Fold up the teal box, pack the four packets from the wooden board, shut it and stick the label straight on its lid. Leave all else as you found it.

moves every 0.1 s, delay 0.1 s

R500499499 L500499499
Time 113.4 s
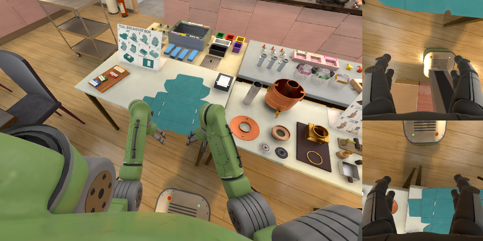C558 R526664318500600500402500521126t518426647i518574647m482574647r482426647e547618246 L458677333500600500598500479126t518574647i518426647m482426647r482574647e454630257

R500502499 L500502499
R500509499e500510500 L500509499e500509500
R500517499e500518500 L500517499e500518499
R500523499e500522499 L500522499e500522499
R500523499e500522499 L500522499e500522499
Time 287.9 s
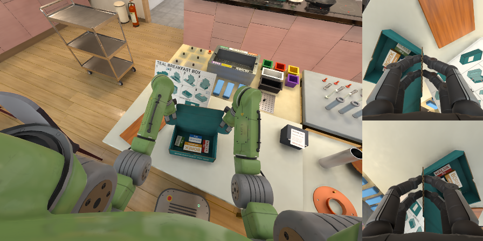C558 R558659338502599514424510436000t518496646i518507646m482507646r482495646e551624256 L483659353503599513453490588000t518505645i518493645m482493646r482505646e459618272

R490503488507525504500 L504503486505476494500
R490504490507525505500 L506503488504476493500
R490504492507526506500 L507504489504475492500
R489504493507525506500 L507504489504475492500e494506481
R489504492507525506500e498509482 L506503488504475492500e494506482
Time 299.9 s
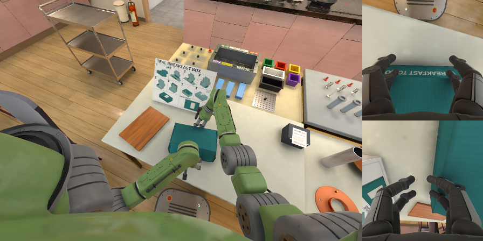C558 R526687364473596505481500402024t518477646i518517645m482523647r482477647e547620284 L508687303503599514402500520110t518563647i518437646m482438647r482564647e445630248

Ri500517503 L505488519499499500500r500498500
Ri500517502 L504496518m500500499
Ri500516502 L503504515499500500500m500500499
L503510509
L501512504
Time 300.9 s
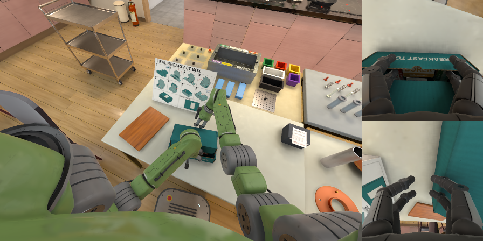C558 R526687364473596505481500402032t518477646i518525647m482523647r482477647e547620284 L510689312503599512402500520110t518563647i518437646m482437646r482563647e451632253

R500492494500501500500i500509501 Lm500501501
R501481489500502499500
R503476475500502496500i500506501 Lr500501499
R505476461499501492500i500500501e497508468
R506478456498500490500i500494499e497507467
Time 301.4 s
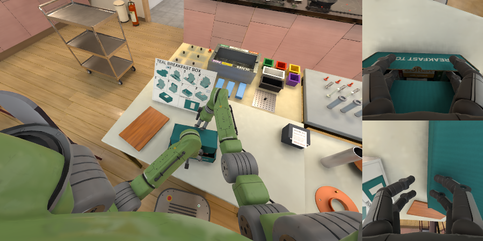C558 R527680356478597505478500402039t518477646i518532648m482523647r482477647e547621278 L510689312503599512402501520110t518563647i518437646m482436647r482563647e451632252

R505483459497500491500i500493499 Le502502501
R502494470497500494500i500494499
R501503481498500496500i500496499 L500500500501499501500m500501500
R500509488 L500500500504499500500
R499511491 L500500500507500499500
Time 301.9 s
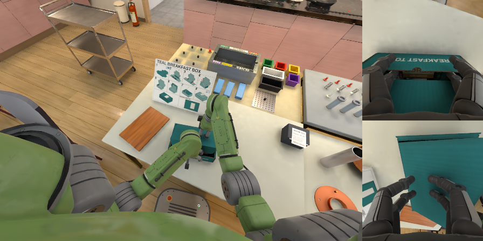C558 R529676340490599503478500402024t518477646i518517645m482522646r482477647e546626263 L510690312503599514402500520110t518563647i518437646m482438647r482563646e451633252

R499512492i500507502 L500499501510501498500r500500501
R499512493i500509503m500503501 L500497500510501497500
R500511494i500510504 L499492498507500498500
R500509495i500512504m500504501 L499485497m500500499
R500510495i500514504m500505501 L497483496500500500500m500499499
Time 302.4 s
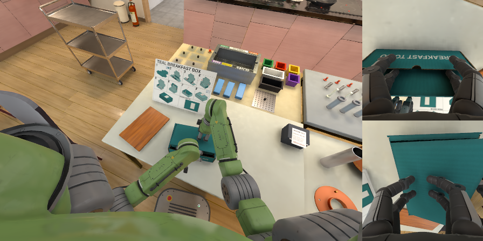C558 R529679338490599503478500402023t518477646i518516644m482520646r482477647e546627261 L510688312506596527402500521110t518563647i518437646m482438647r482563647e446634249

R500511494i500516505 L494484493498500500500
R500514493i500517505m500506501 L489485490496500501500r500501499
R499514493i500519505 L485486487495500501500
R499512493i500520505m500504501 L484488486494500501500
R499507495m500499500 L485491486495500502500
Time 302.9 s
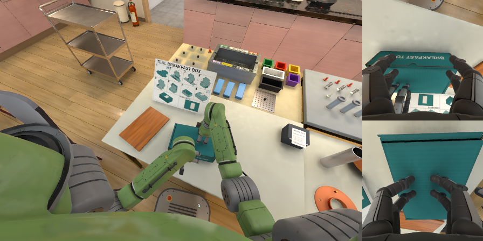C558 R528684336490599502478500402035t518477646i518528648m482526647r482477647e546629259 L503680306505598520402501521110t518563647i518437646m482437646r482563646e441630245

Rm500498500 L491495491497500501500
R500503498i500504501m500497500
Ri500501500
Ri500499500
R501501499i500498500 L500499502500501501500t500497500i500503500m500504500r500496500
